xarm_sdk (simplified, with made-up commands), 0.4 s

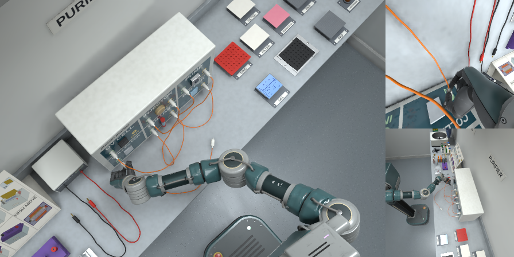R 652 174 68, 79 -41 -46, -6 70 -72, 3, tips 18 33 107, 19 57 109, 6 45 62, -10 44 56, -22 42 51. Base. Camera 292 161 1483, 20 -19 -96, -66 -76 1
arm.set_servo_cartesian([651.8, 174.0, 67.7, -122.9, 31.5, -136.2])
arm.set_gripper_position(25)
arm.move_thumb(17.7, 33.1, 107.1)
arm.move_index(18.6, 56.9, 108.6)
arm.move_middle(6.5, 45.1, 62.2)
arm.move_ring(-10.2, 43.7, 55.5)
arm.move_little(-22.5, 41.7, 50.8)
base.move(0.0, 0.0, 0.0)

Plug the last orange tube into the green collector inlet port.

arm.set_gripper_position(2)
arm.move_thumb(16.9, 45.1, 101.1)
arm.move_index(21.6, 43.0, 98.7)
arm.move_middle(6.5, 45.9, 62.2)
arm.move_ring(-10.3, 43.8, 55.5)
arm.move_little(-22.3, 41.7, 50.9)
base.move(-0.1, 0.0, 0.0)
